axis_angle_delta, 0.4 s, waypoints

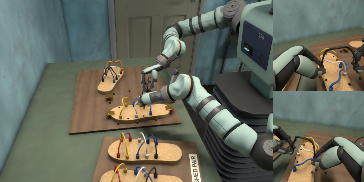R 511 -16 113, 15 59 -79, 96 -27 -1, 1, tips 13 30 104, 13 48 105, 6 38 53. L 538 65 103, 14 -59 -79, -98 -17 -4, 1, tips 13 -29 104, 13 -49 105, 6 -37 55. Base. Camera 650 758 632, -10 -82 -56, -99 12 0

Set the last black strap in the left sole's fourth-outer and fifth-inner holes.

right position: -0.2 0.4 -4.4; rotation: 0.93 -0.28 -0.24 9.9; gripper: 0.0; thumb: 0.2 1.3 -0.4; index: 0.2 -1.3 -0.5; middle: 0.0 0.0 0.0
left position: 0.1 -0.7 -3.3; rotation: -0.96 0.19 -0.19 8.2; gripper: 0.0; thumb: 0.2 -0.7 -0.2; index: 0.1 0.7 -0.2; middle: 0.0 -0.1 -0.1
base: 0.0 0.0 0.0
